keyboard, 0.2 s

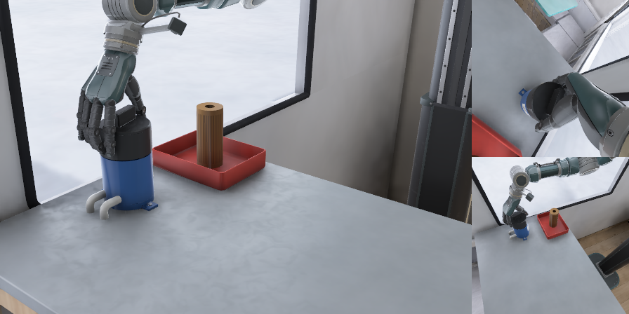R -188 347 901, 10 98 19, -42 22 -88, 91, tips 16 -7 124, 21 99 126, 4 99 125, -12 94 122, -28 104 102. Base. Camera 1298, 1 40 92, 100 -2 0

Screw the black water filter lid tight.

> e24 l1 x15 thumb 0 1 0 index 0 -2 0 middle 0 -2 -1 ring 0 -3 0 little 0 0 -1
